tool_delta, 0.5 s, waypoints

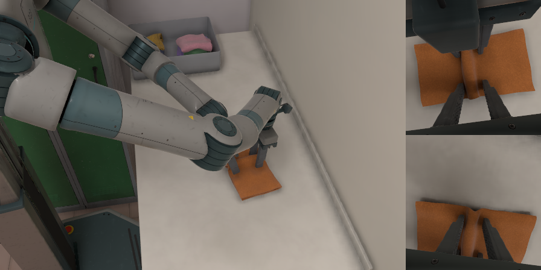R 164 1010 831, -4 100 -1, 32 0 -95, 41. L 84 1007 803, 26 96 9, 33 0 -95, 41. Base. Camera 1029, -1 73 68, 100 1 0

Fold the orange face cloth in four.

R499501503500500500488 L499499503500500500491 B500500500
